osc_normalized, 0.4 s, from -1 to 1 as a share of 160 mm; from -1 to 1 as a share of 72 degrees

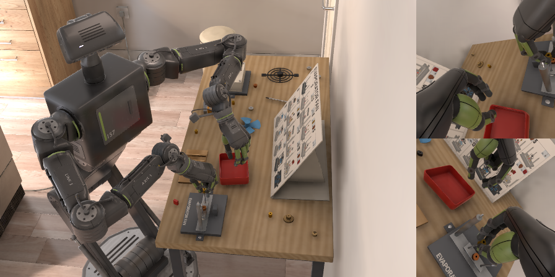R 391 48 959, 0 0 -100, 58 81 0, 3, tips 15 37 124, 24 54 125, 6 55 126, -10 43 57, -22 42 52. L 401 199 978, 0 0 -100, -97 24 0, 24, tips 15 -28 124, 24 -66 125, 6 -67 125, -10 -41 66, -21 -39 60. Base. Camera 1207 -816 2193, -51 56 -65, 78 62 -7

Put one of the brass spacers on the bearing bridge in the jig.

[-0.001, 0.002, -0.175, 0.000, 0.000, 0.000, 1.00, 0.000, 0.000, 0.000, 0.000, 0.000, 0.000, 0.000, 0.000, 0.000, 0.000, 0.000, 0.000, 0.000, 0.000, 0.000, 0.000, 0.000, 0.000, 0.000, 0.000, 0.000, 0.50, 0.000, 0.000, 0.000, 0.000, 0.000, 0.000, 0.000, 0.000, 0.000, 0.000, 0.000, 0.000, 0.000, 0.000, 0.000, 0.000, 0.000, 0.000]
